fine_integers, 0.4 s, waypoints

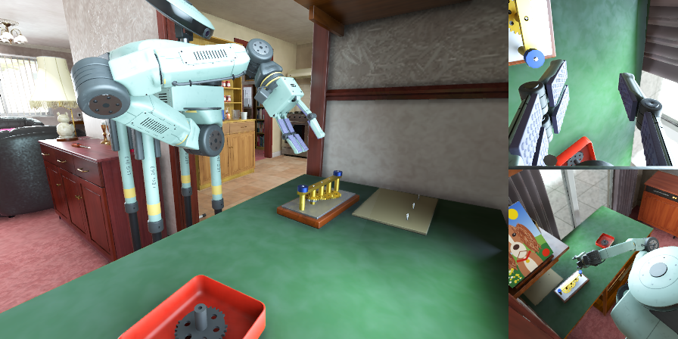R 622 18 1006, 63 3 -77, 77 1 63, 50. Base. Camera 931 -485 1083, -67 70 -25, 72 69 -1
62214,1755,100564,18119,18529,6761,4964,0,0,0

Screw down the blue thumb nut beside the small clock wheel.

62288,1761,100723,18009,18420,6888,4964,6,1,1
